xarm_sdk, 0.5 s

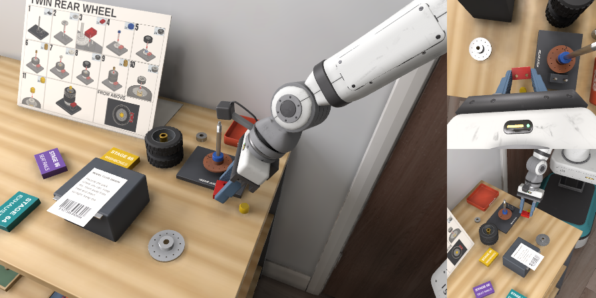R 601 -111 56, 47 -1 -88, -1 -100 0, 39. Camera 553 304 492, 10 -77 -63, -99 -17 4
arm.set_servo_cartesian([601.0, -111.5, 56.0, 179.8, -28.1, -0.6])
arm.set_gripper_position(303)

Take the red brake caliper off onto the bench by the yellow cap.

arm.set_servo_cartesian([606.4, -81.6, 16.6, 180.2, -28.2, 3.2])
arm.set_gripper_position(227)
